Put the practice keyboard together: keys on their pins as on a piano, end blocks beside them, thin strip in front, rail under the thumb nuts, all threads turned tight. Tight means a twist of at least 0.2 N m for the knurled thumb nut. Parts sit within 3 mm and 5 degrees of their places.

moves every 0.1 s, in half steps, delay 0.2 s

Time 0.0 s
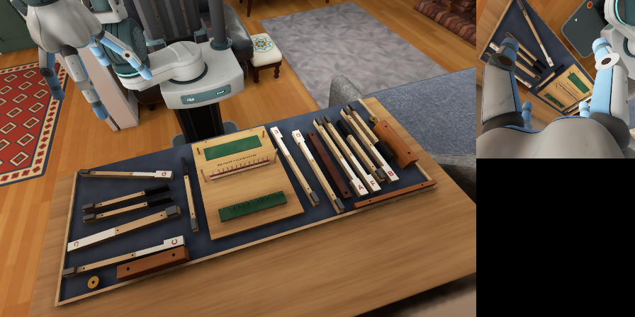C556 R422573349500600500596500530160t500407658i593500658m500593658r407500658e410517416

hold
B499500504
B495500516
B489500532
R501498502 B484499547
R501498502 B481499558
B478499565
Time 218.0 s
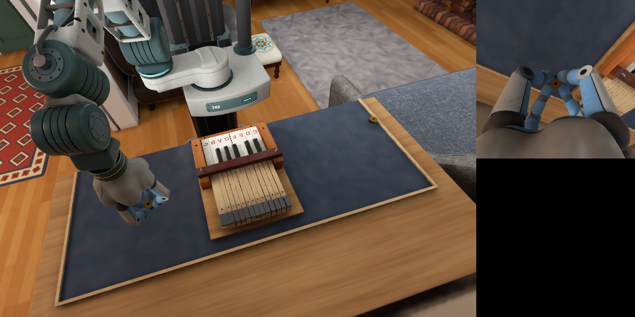C556 R440621301500600500600500510019t500482656i518500656m500520657r480500657e433528367

R555474553502408499500
R557472554500408500500
R554474554500412500500
R553476550502416499500
R545484543502426499500
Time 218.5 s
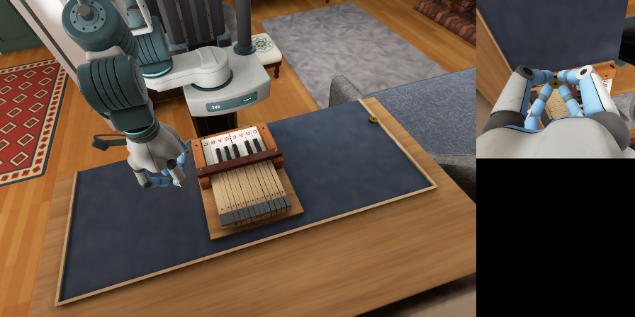C556 R454614315500600499561501579019t500482656i518500656m500520657r480500657e436521380

R537496537501436502500e505500522
R528518526501454502500
R518536518502470499500
R509538508502486499500t500517492i473501484m499472483r528501483
R503528503
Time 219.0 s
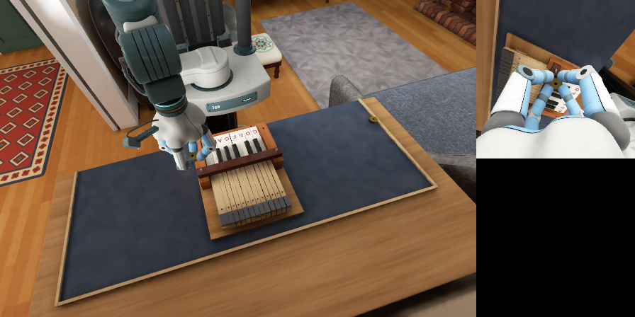C556 R465612326499600499503501600019t500482656i518500656m500520657r480500657e438520386

R500514500
R500504500499500498500
hold
hold
hold
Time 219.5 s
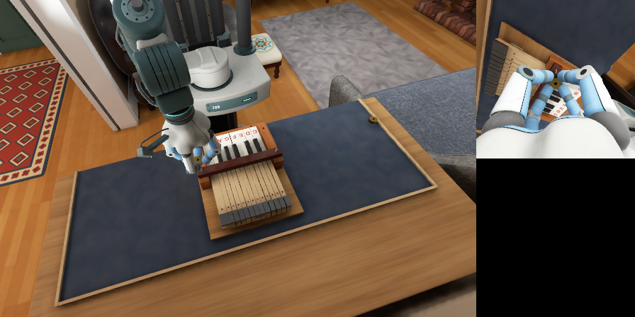C556 R466618327500600500497500600019t500482657i518500657m500520657r480500657e439520385

hold
R497502500
R497504500
R497508500
R500510500
R500510500
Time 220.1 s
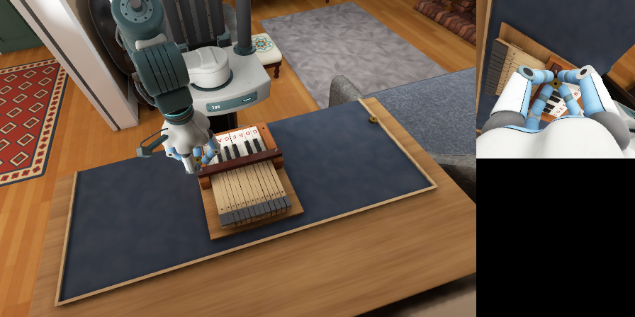C556 R466619327500600500497500600019t500482657i518500657m500520657r480500657e439520385

R500510500
R500510500
R500512500
R500510500
R500510500
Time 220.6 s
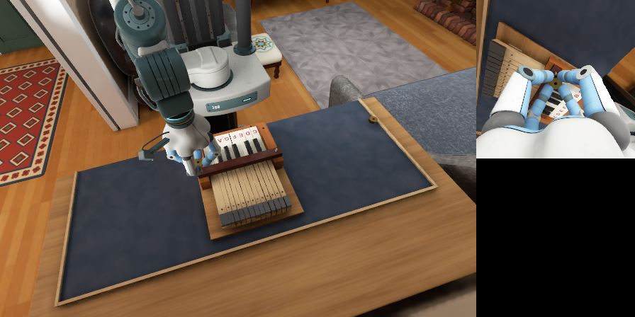C556 R466621327500600500497500600019t500482657i518500657m500520657r480500657e439521384

R500510500
R500510500
R500510500
R500512500
R500512500
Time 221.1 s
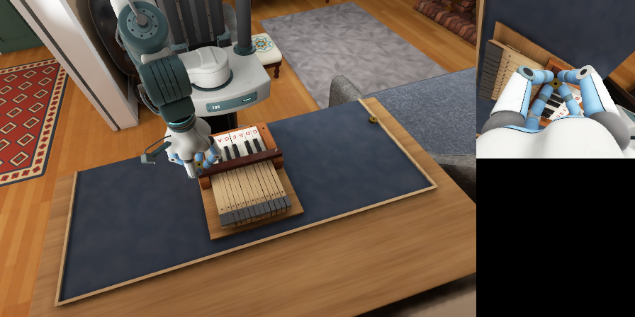C556 R466624327500600500497500600019t500482657i518500657m500520657r480500657e440521383

R500510500
R500510500t500517490i474501484m499472482
R500510500i474501484m499472482
Rm499472483r528501483
hold
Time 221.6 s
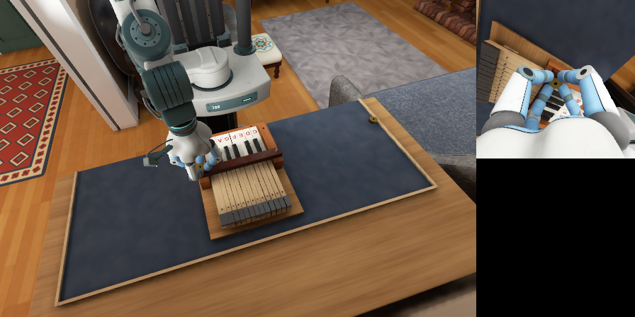C556 R466627327500600500497500600019t500482657i518500657m500520656r480500657e440522381

R500502500
hold
Rt500517491i474501484m499472483r528501483
R500502500500524500500
R500502500500570500500i474501484m499472483r528501483
R500502500500604500500i474501484m499472483r528501483
R500502500500616500500i474501484m499472482e501506502
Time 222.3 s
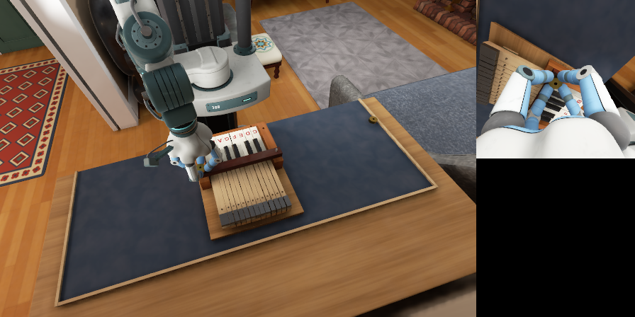C556 R466628327500600500502500600019t500482656i518500657m500520656r480500656e440522381

R500502500500618500500i474501484m499472482
R500502500500618500500i474501484m499472482
R502502499502618499500i474501484m499472482r528501482
R500500497502618499500i474501484m499472483r528501483
R500500497500616500500i473501484m499472483r528501483e501508502
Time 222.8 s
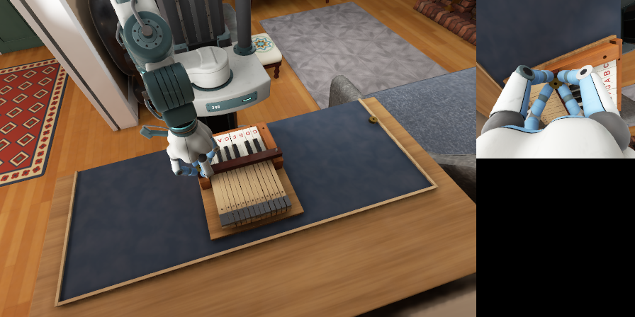C556 R466628327500600500585500553019t500482656i518500657m500520656r480500656e440523381

R500502497500616500500i473501484m499472483r528501483
R500500497500618500500i473501484m499472483r528501483
R500500497500618500500i473501484m499472483r528501483
R500500497500618500500i473501484m499472483r528501483
R497500497500618500500i473501484m499472483r528501483
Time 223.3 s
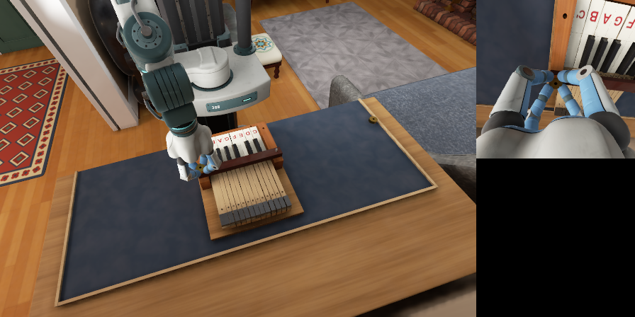C556 R466628327500600500589500454019t500482656i518500657m500520656r481500656e440523382

R497502497500618500500i473501484m499472483r528501483e500506503
R497500497500618500500i473501484m499472483r528501483
R497500497500618500500i473501484m499472483r528501483
R497502497500618500500
R497500497500618500500e500506506
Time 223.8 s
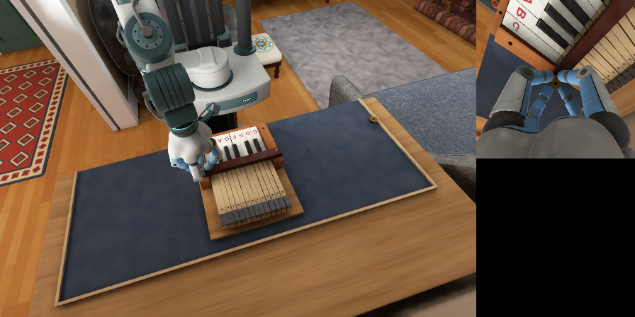C556 R466628327500600500504500400019t500482656i518500657m500520656r481500656e441524382

R497500497500618500500
R496500498498618501500
R497500500498616501500
R497500500500616500500
R497500500500618500500e500506506
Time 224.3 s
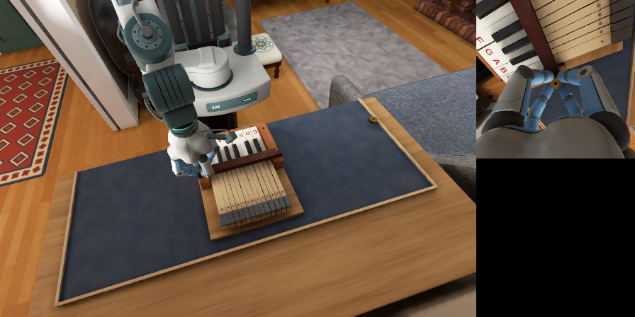C556 R466628327500600500416500446019t500482657i518500657m500519656r481500656e441525382

R497500500500618500500
R497500500500618500500
R497500500500602500500t500509496i486500493m499485493r515500493
R497500500500574500500t500499500i501500500m500500501r500500501
R498500501500544500500t500498500i502500500m500502500r498500500
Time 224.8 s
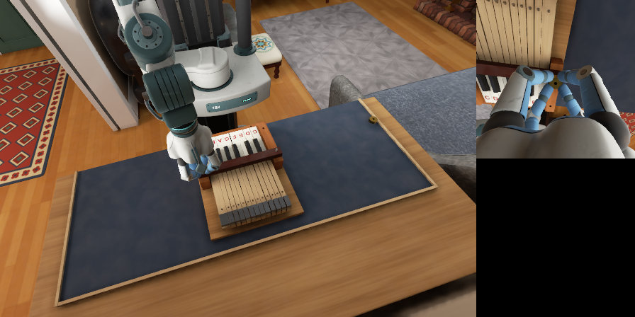C556 R466628327500600500411500546019t500482656i518500657m500519656r480500656e441526383

R498502501500520500500t500496500i504500500m500504500r496500500
Rt500495500i506500500m500506499r495500499
R500500500t500494500i507500500m500506500r494500500
Ri505500500m500503500r497500500
Ri502500500
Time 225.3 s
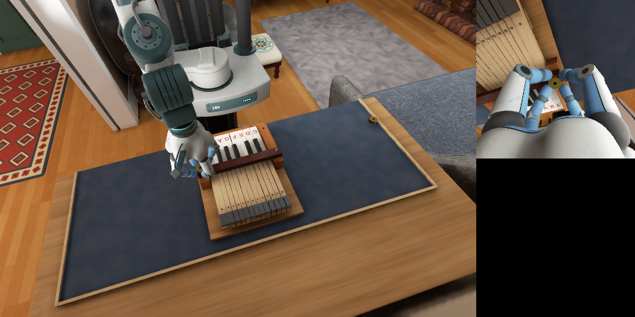C556 R466628327500600500434500575027t500477657i522500657m500524657r476500657e441526383

hold
R500500500500474500500
R500500500500428500500m500500501e501502502
R500500500500394500500
R500500500500382500500
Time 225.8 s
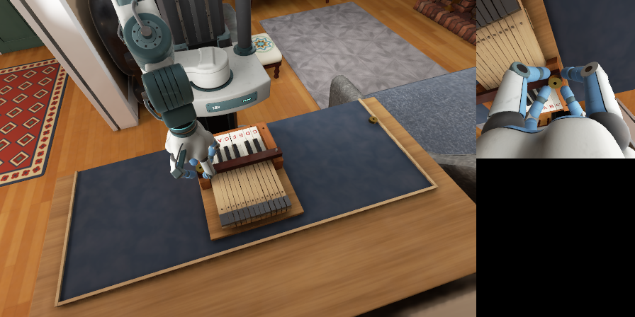C556 R466628327500600500429500571035t500473657i527500657m500527657r473500657e441525383

R500500500500380500500
R502500499500380500500
R500500500500380500500e500500500
R500500500500380500500
R498500501500380500500
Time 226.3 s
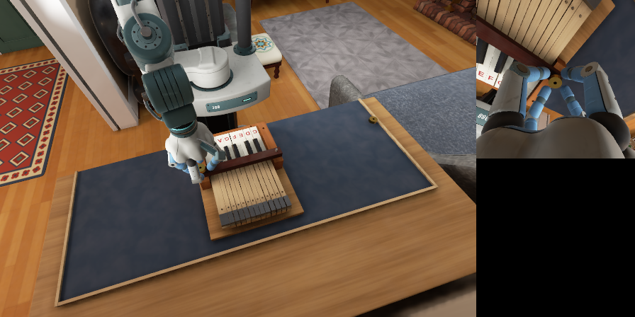C556 R466628327500600500403500477035t500473657i527500657m500527658r473500657e441525382

R502500499500380500500
R502500499500380500500
R500500500500380500500e500502500
R498500501500380500500
R498500501500380500500
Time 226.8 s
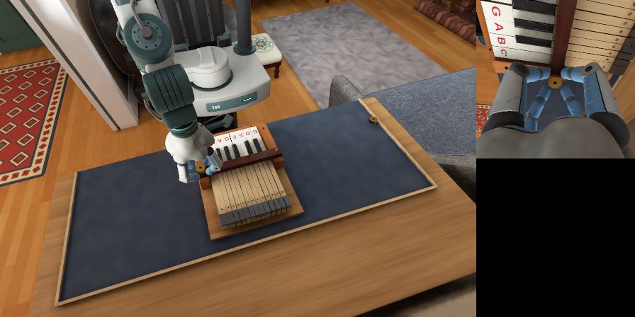C556 R466628327500600500474500403035t500473657i527500657m500527658r473500657e441524382

R502500499500380500500
R502500499500380500500
R500500500500380500500
R498500501500380500500
R500500500500380500500e501504502
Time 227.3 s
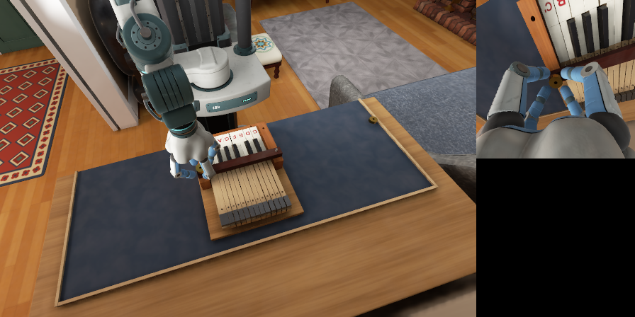C556 R466628327500600500573500431035t500473657i527500657m500527658r473500657e440523381

R503500500498380501500
R501500502498380501500
R500500500500380500500
R499500498500380500500
R500498500500380500500
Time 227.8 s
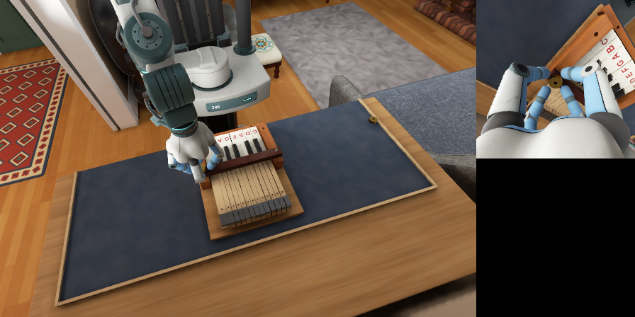C556 R466628327500600500595500532035t500473657i527500657m500527658r473500657e441523381

R501500502500380500500t500504501i496500501m500494500r504500501
R500500500500382500500e500502503
R500500500500406500500t500504500i495500500m500494500r504500500
R500500500498452501500t500506500i494500500m500494500r506500500
Rt500506500i494500500m500494500r506500500
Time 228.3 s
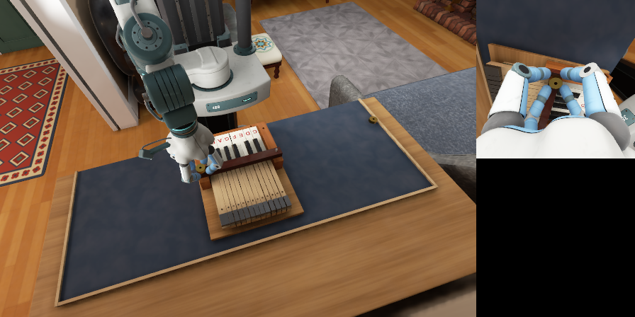C556 R466628327500600500517500598029t500475658i525500658m500523658r475500658e441522381

R500500500500498500500t500505500i495500500m500499499
R500500500t500504498i493500497m500491496r507500497
Rt500511493i482500490m500480489r518500490
R500502500500510500500t500518489i472500482m500470482r528500482
R500500500500548500500t500519489i471500481m500468480r529500481
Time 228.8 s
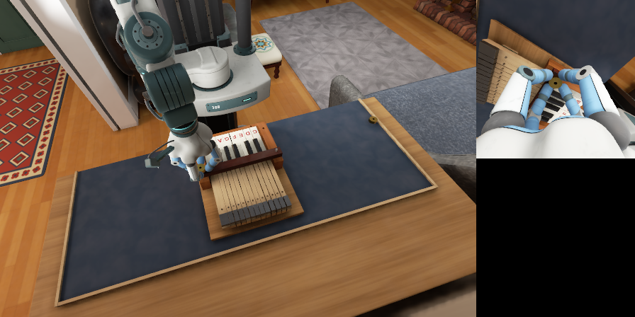C556 R466628327500600500495500600022t500480658i520500659m500521658r479500659e441522381

R500498500500588500500m500469481
R500498500500610500500i472500482
R500498500500616500500
R500498500498618501500e501506504
R500498500498618501500
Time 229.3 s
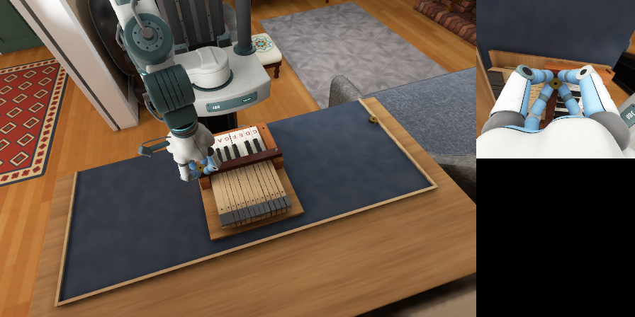C556 R466628327500600501546500589019t500481657i519500657m500519658r481500657e441522380

R500498500500616500500
R500498497500616500500
R500498500500616500500
R500498500500618500500e498504507
R499498498500618500500
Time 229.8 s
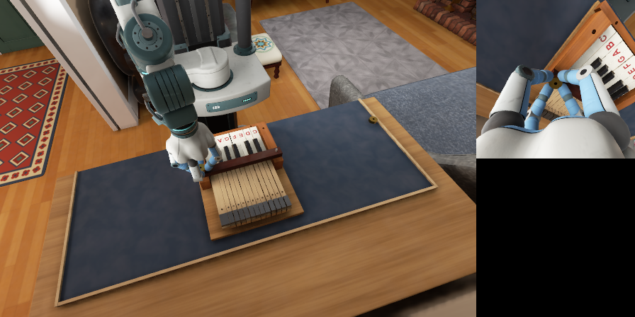C556 R466628327500600501600500505019t500481657i519500657m500519658r481500657e441523381

R500498500500616500500
R499498498500616500500
R499498498500616500500
R500498500500618500500e501506504
R499498498500618500500
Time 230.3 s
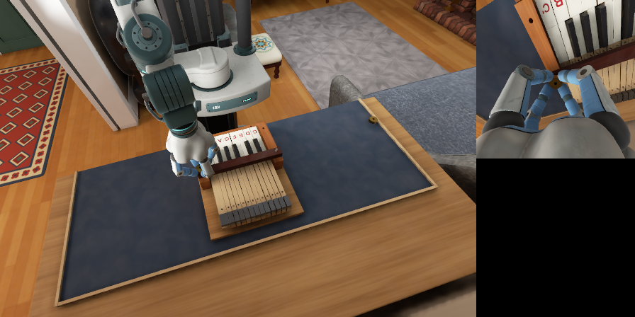C556 R466628327500600500554500416019t500481657i519500657m500519657r481500657e440524382

R500498500500616500500
R499498498500616500500
R499498498500616500500
R500498500500616500500e500504506
R500498500500618500500
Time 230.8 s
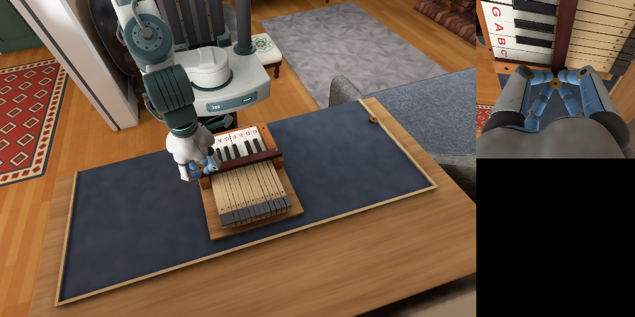C556 R466628327500600500454500411019t500481657i519500657m500519657r481500657e441524382

R500498500500618500500
R500498500500616500500
R500496500500616500500e501506507
R500498500500616500500
R500498500500612500500t500513493i478501487m500477487r522501488
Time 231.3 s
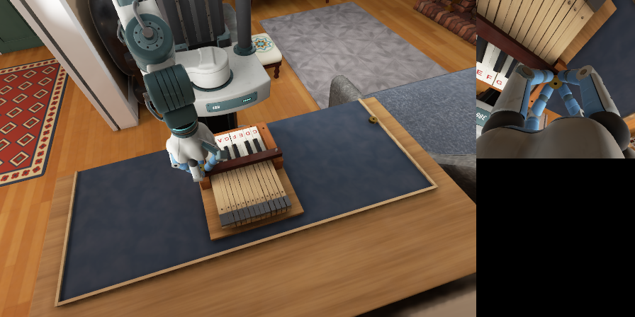C556 R466628327500600500400500495019t500481657i519500657m500519657r481500657e441525383

R500496500500590500500t500505498i492500496m500492496r508500496
R500496500500562500500t500499500i501500500m500501500r499500500
R500498500499532498500t500497500i503500500m500503500r497500500
Rt500495500i505500500m500504500r495500500
R500498500500500500500t500493500i507500499m500506499r494500499
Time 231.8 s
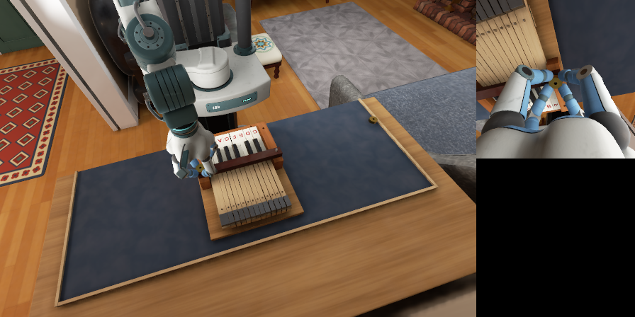C556 R466628327500600500431500572022t500480657i520500657m500521658r479500657e441526383

R500500500t500496501i505500500r496500500
Rm500503499
R498500501500474500500m500501500
R500500500500428500500
R500500500500394500500e500500500
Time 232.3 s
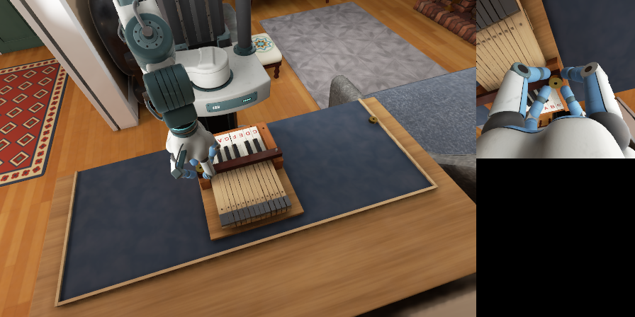C556 R466628327500600500434500575035t500473658i527500657m500527657r473500657e441526383

R500500500500382500500
R500500503500380500500t500499500
R502500499500380500500
R502502499500380500500
R500500500500380500500e500502500
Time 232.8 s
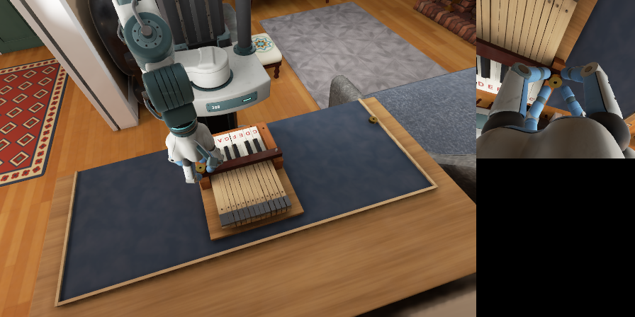C556 R466628327500600500400500499035t500473658i527500657m500527657r473500657e441525383

R498500501500380500500
R498500501500380500500
R502500499500380500500
R502500499500380500500
R500500500500380500500
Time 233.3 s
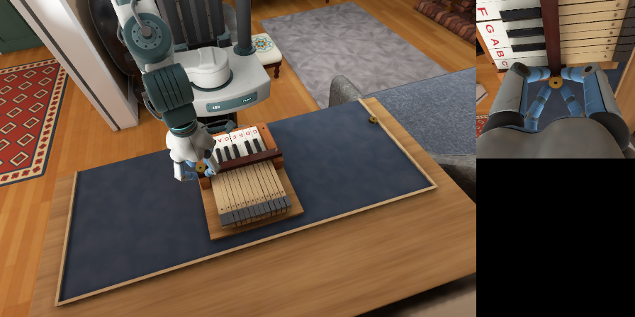C556 R466628327500600500454500411036t500473658i527500657m500527657r473500657e440524383

R500500500500380500500
R500500500500380500500e501504502
R500500500498380501500
R500500503498380501500
R500500500500380500500
